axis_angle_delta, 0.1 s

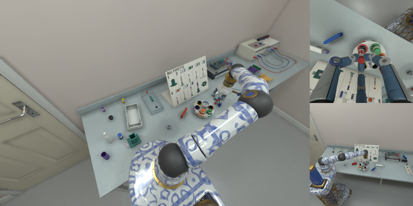R 238 -557 946, 0 0 -100, 11 99 0, 12, tips 0 -14 146, 12 7 146, -13 7 146. Base. Camera 5 112 1596, 53 -32 -78, -52 -86 0

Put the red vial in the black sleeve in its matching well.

position: 0.1 0.0 -0.3; rotation: -0.79 0.61 0.00 0.4; gripper: 0.0; thumb: 0.0 1.2 -0.7; index: -1.5 -0.8 -0.9; middle: 1.4 -1.0 -0.9
base: 0.0 0.0 0.0
